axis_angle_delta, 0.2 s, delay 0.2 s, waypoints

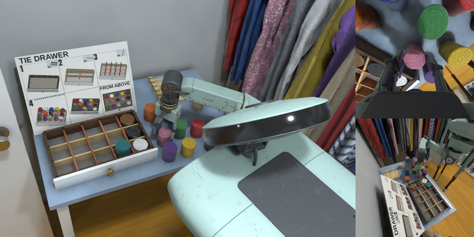R 576 -129 70, 0 0 -100, -91 -41 0, 52. Base. Camera -74 469 1056, 49 -50 -72, -61 -78 12

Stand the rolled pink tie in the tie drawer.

position: 0.0 0.0 3.7; gripper: 4.4
base: 0.1 0.0 0.0
